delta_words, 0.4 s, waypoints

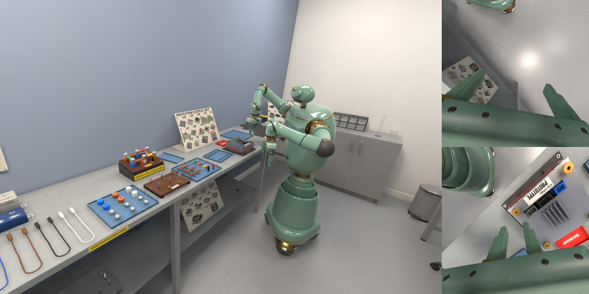R 287 485 1590, 0 100 1, -92 0 -40, 28. L 307 504 1115, -1 100 0, 8 0 -100, 110. Base. Camera 627, 2 37 93, 100 -7 0

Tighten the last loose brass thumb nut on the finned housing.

R left 10 up 10 away 80 ccw 28 L left 1 down 1 away 1 tipaway 0 B500500500
